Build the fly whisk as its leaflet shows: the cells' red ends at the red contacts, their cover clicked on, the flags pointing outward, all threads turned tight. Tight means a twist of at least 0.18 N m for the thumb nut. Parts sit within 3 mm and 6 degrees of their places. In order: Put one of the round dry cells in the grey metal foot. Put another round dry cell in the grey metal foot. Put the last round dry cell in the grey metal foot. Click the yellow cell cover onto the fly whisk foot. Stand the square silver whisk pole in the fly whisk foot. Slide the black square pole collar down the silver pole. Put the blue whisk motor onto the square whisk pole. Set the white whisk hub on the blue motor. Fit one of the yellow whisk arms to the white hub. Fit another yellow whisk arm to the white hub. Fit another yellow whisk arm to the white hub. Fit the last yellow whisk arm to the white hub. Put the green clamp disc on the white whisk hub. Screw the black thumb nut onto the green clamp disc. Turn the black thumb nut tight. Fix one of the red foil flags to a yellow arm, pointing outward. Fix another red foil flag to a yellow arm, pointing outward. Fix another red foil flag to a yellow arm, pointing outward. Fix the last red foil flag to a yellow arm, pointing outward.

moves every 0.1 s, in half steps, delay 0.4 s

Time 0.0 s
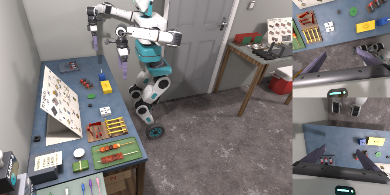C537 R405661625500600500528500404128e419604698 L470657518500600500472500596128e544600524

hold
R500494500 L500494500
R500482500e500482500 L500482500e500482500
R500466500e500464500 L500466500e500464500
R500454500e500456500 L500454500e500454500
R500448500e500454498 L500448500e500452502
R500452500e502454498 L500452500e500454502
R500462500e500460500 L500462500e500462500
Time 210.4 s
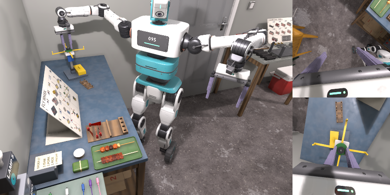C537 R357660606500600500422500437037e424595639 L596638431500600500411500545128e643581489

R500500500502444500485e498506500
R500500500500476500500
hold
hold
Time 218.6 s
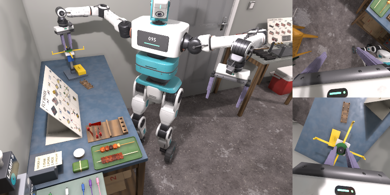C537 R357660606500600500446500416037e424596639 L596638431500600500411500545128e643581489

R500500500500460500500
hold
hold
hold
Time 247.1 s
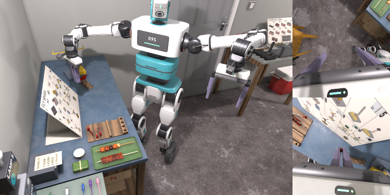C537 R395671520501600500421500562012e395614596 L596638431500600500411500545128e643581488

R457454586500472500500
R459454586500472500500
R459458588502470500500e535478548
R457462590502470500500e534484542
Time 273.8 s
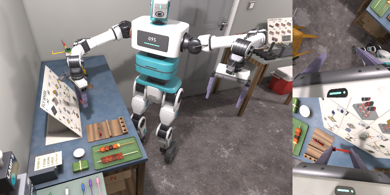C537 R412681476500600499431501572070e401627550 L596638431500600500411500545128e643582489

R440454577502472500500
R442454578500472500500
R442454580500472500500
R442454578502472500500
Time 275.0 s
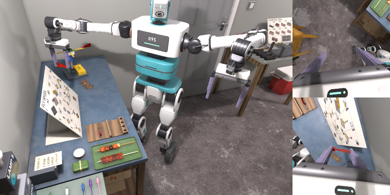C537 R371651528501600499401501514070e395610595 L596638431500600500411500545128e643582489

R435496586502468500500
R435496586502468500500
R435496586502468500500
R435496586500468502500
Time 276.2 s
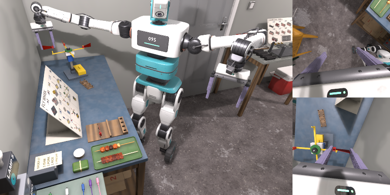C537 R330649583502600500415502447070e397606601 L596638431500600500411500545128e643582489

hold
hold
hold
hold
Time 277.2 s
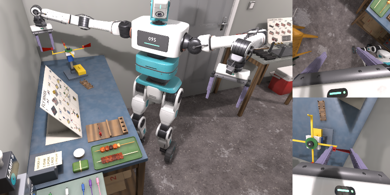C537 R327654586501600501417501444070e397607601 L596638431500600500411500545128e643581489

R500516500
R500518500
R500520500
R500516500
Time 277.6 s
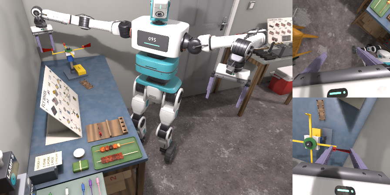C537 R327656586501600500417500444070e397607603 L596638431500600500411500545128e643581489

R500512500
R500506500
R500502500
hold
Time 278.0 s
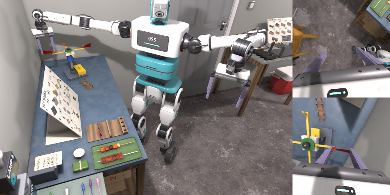C537 R327660586501600500417500444070e398607604 L596638431500600500411500545128e643581489

hold
R500500500500500500509
hold
hold
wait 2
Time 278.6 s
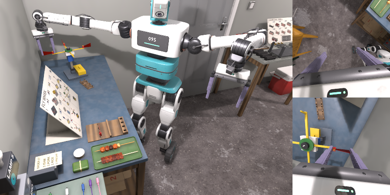C537 R327661586501600500417500444070e398607605 L596638431500600500411500545128e643581489

hold
R500478500
R502454498
R511450486
R521458471502502500497
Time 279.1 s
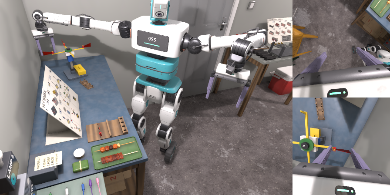C537 R327661586501600500417500444079e398607605 L596638431500600500411500545128e643581489

R537476451502504500500
R552496434500504500500
R563512423
R569520416498504498497
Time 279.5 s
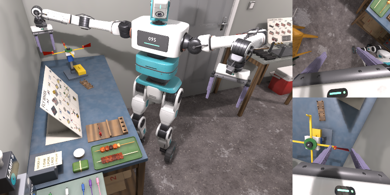C537 R328652583500600500417500444079e397607604 L596638431500600500411500545128e643581489

R569522414498506498500
R567522414496504497497
R567522414496504497500
R569522414498504498497
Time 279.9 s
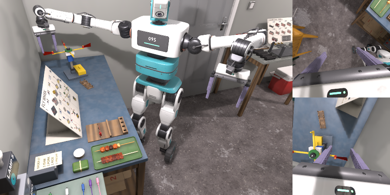C537 R340652569499600501415500447073e400605610 L596638431500600500411500545128e643581489

R567522414498504500500
R567522414498504500497
R566524418498506498500
R566526418500506498497e483516455
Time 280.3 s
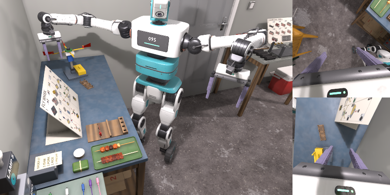C537 R355657550500600501413500450067e399607608 L596638431500600500411500545128e643581489

R564528417
R564528417498504500497
R564532417
R564532417498504500497
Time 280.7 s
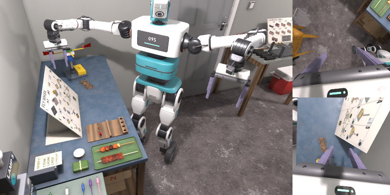C537 R370662532500600500412500453061e396611599 L596638431500600500411500545128e643581489

R564532419500504500500
R564532419500504500497
R564532417498504500500
R564532417498504500497
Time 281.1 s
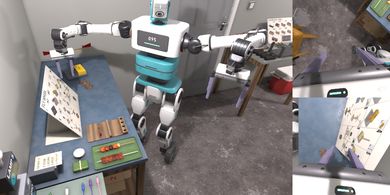C537 R385668514500600500410500456055e394616585 L596638431500600500411500545128e643581489

R564532419500504500500
R564532419500504500497
R564532417498504500500
R562532417498504500497
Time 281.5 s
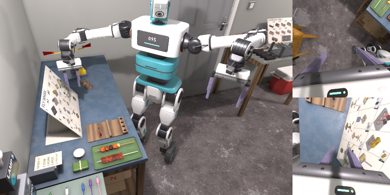C537 R398675498500600500409500458052e395621571 L596638431500600500411500545128e643581489

R564532419498504500500
R564532419498506500497
R564532419
R564532419498504502497
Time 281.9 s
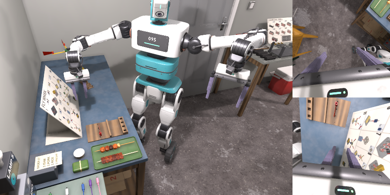C537 R414683478500600501408500462043e402628548 L596638431500600500411500545128e643581489

R562532419498504502500
R560532423498504500497
R552538434
R541542446498502502497
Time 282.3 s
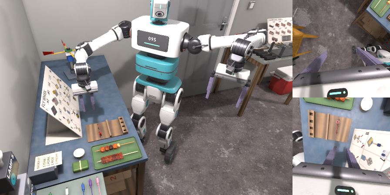C537 R429690460500600501406500465037e414630530 L596638431500600500411500545128e643581489

R526544466
R511542484498502500497
R503526494
R500508500500500500497
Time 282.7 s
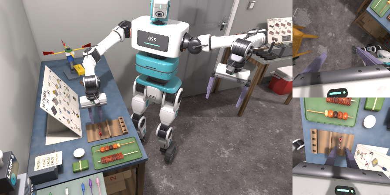C537 R442698444500600501405500468031e429631517 L596638430500600500411500545128e643581489

hold
R500498500500500500497
hold
hold
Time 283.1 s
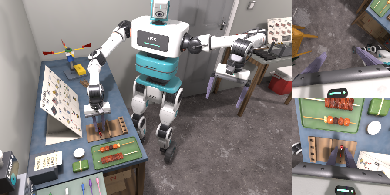C537 R444705441500600500405500469028e433633515 L596638431500600500411500545128e643581489

hold
R498504498498498500500
R496510497
R498518500
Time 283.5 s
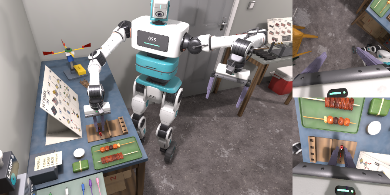C537 R444705441500600500405500469022e433633515 L596638431500600500411500545128e643581489

R500526500
R500530500
R500528500
R500520500
R500512500
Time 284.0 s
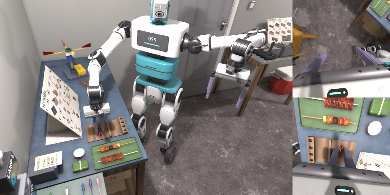C537 R444708441500600500405500468022e434634515 L596638431500600500411500545128e643581489

R500506500
hold
hold
R500500500500500500497
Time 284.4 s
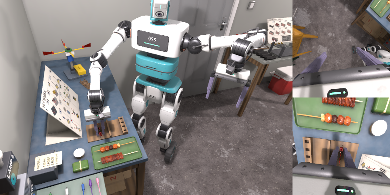C537 R444713441500600500405500468022e435636515 L596638431500600500411500545128e643581489

hold
hold
hold
R500500500500500500497
hold
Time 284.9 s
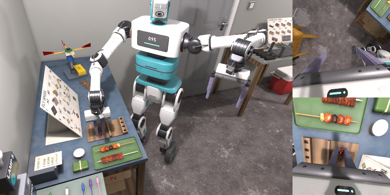C537 R444714441500600500405500468021e435636515 L596638431500600500411500545128e643581489

R500500500500500500497
hold
R500500500500500500497
hold
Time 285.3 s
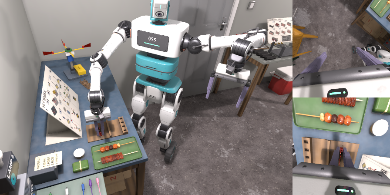C537 R444714441500600500405500468016e435636515 L596638431500600500411500545128e643581489

R500500500500500500497
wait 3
R500478500
R498454502
R491446517500510500500
R484448536500520500500
R473454554500532500500
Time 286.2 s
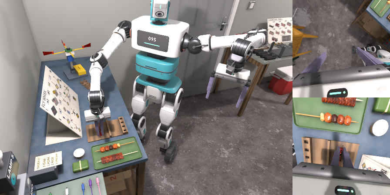C537 R444713441500600500405500468012e435635515 L596638431500600500411500545128e643581489

R466458569502542498500
R460462583502548498500
R457464588502550500500
R457466590502552498500
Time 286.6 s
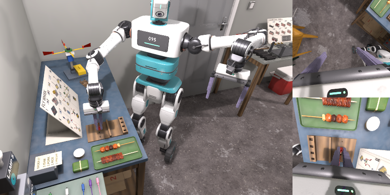C537 R441702446499600499402499478012e424633522 L596638430500600500411500545128e643581489

R458466592502554498500
R456466592504554499500
R456466592504552499500
R457466590502552498500
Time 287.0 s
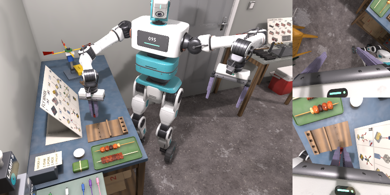C537 R433694462499600499400499510012e412634534 L596638431500600500411500545128e643581488

R457466590502552498500
R457464590502554498500
R459466590502554498500
R457466590502552498500
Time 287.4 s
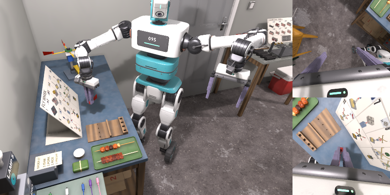C537 R422685484500600500415500552012e400631557 L596638430500600500411500545128e643581488

R457464590502552498500
R457464590502552498500
R457464590502552498500
R457464590502552498500
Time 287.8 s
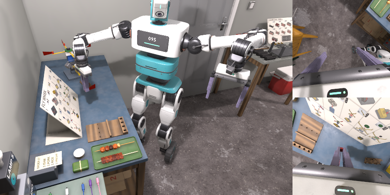C537 R412677504500600500443500582012e395625578 L596638431500600500411500545128e643581489

R457464588502552498500
R459466588500552498500
R457464588500552500500
R457464590502552498500
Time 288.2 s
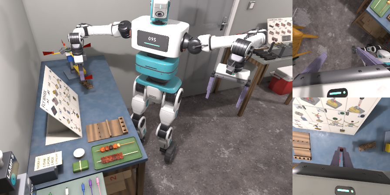C537 R402669524501600500480500598012e397613600 L596638431500600500411500545128e643581489

R457464590502552498500
R457464588500552500500
R457464590500552500500e556460552
R457466588500550500500e550472541
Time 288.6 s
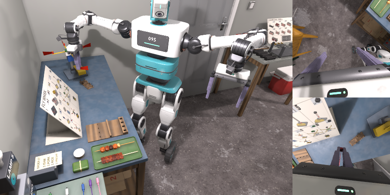C537 R393661543502600499520500598012e406597620 L596638431500600500411500545128e643581489

R457470586502550498500e543478534
R460478581502548498500
R464490571502540500500
R476512549500526500500
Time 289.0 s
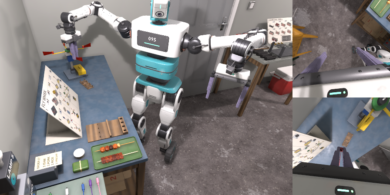C537 R383653563502600498557500582012e418587632 L596638431500600500411500545128e643582489

R488528524500514500500
R494522509
R500506502502502502500
hold
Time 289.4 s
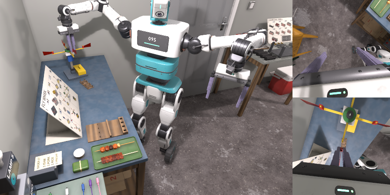C537 R375649578503600498579499561012e424584635 L596638431500600500411500545128e643581489

hold
hold
hold
hold
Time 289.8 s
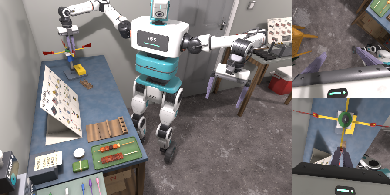C537 R373653582502600497583499555012e425584636 L596638431500600500411500545128e643581489

R498502498500498500500
R494504497498496498500
R496510497
R500516500500500500500
R500516500
R500516500
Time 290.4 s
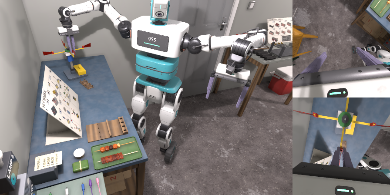C537 R373653581502600497583500556012e425584636 L596638431500600500411500545128e643581489

R500518500
R500518500
R500516500
R500514500
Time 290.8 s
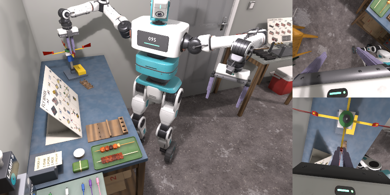C537 R373657581503600497582499557012e424584636 L596638431500600500411500545128e643581489

R500508500
hold
hold
R502500500500498500500
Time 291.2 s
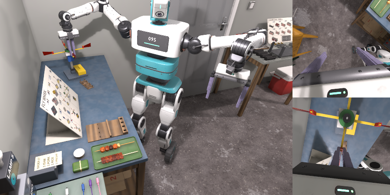C537 R373660581503600497582499557012e424585636 L596638431500600500411500545128e643581489

R502500502500496500500
hold
hold
hold
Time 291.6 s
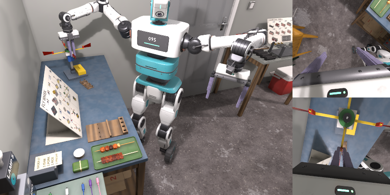C537 R373661581503600497582499557012e424584636 L596638431500600500411500545128e643581489

R500500500500502500500
hold
hold
R500500500500500500509
hold
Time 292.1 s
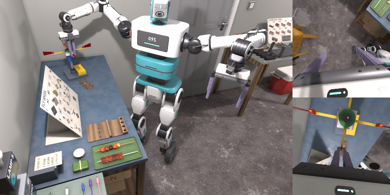C537 R373661582503600497581499558012e424584636 L596638431500600500411500545128e643581489

hold
hold
hold
hold
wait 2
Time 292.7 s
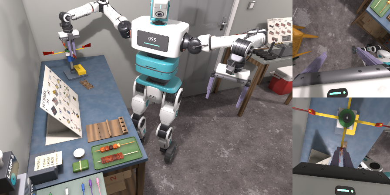C537 R373661582503600497582499557021e424584636 L596638431500600500411500545128e643581489

R500478500
R500454498e504500503
R508446489e500500500
R518452477500500500529
R536466457502500500500
R549480437
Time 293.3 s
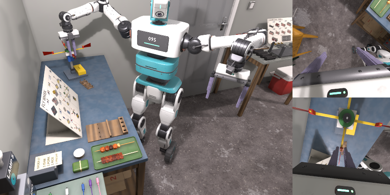C537 R373658582503600497582499557021e425584636 L596638431500600500411500545128e643581489

R559490425502500500500
R564496419e466512474
R566498418502500502500e457522468
R564498419
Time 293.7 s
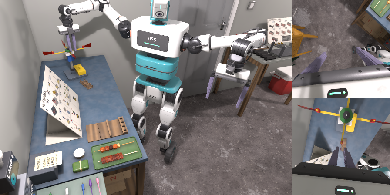C537 R379648574502600498582500557021e423583635 L596638431500600500411500545128e643581489

R554498432
R539498450500500498500
R520500475
hold
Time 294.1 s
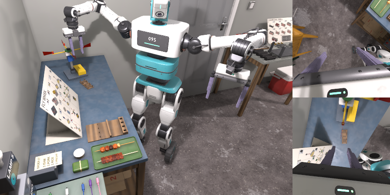C537 R393647557500600500582500557050e414587627 L596638431500600500411500545128e643581489

R500500498
hold
hold
hold
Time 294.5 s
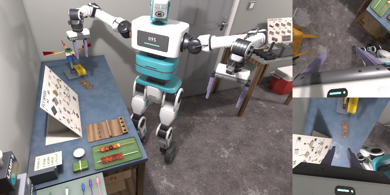C537 R400647548500600500582500557050e409591622 L596638430500600500411500545128e643581489

hold
hold
hold
hold
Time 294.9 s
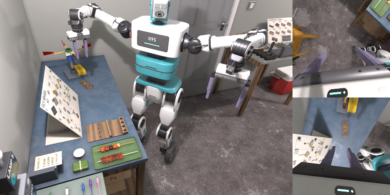C537 R401647548500600500582500557050e408591622 L596638430500600500411500545128e643581489

hold
hold
hold
hold
